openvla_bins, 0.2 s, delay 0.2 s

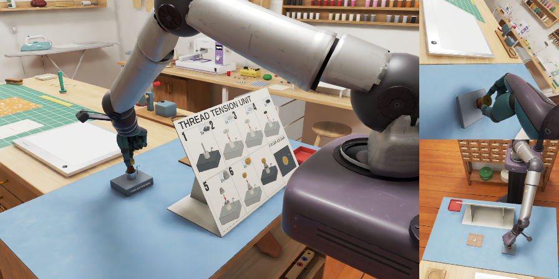R -237 60 1019, 1 92 39, -3 -39 92, 11, tips 16 28 124, 15 64 125, 7 44 67, -10 40 60, -21 40 54. Base. Camera 546, -1 -92 -39

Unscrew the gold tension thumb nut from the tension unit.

127 129 127 128 78 107 0 128 128 128 128 128 128 128 129 127 128 128 128 128 128 128 128 128 128
